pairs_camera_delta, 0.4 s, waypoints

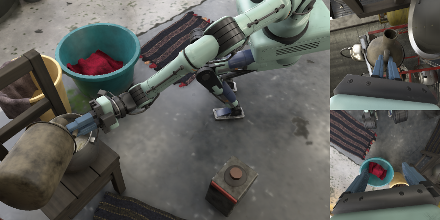R -32 -494 1006, -1 60 80, 5 80 -60, 94. L -258 57 778, -82 45 -35, 20 80 57, 14. Camera 1218, 1 -60 -80

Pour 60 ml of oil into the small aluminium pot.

R: position x=+1 y=+0 z=+0 | L: position x=+0 y=-1 z=+1 rotation rx=-1.5 ry=-0.4 rz=+0.3 grip=-14
